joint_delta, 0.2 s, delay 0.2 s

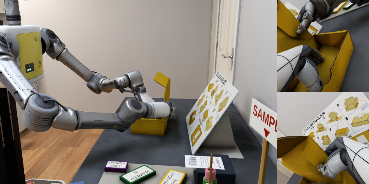R joints 46 40 -62 77 6 4 137, 769 -53 890, 8 96 -26, 100 -8 0, 7, tips 17 41 132, 21 64 135, 6 64 134, -11 64 131. L joints 41 20 -42 94 33 -71 17, 680 20 778, 1 0 -100, -78 63 0, 79, tips 11 -4 134, 24 -99 135, 6 -100 134, -12 -100 132. Torso joints 671. Base. Camera 796 -1256 1275, -12 96 -26, 99 12 -1

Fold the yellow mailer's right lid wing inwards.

R505501496495504503502521t497486502i503509500m500508501r500507501 L493498497493500506499501t499500500i500501500m500501501r500500500 B500500500
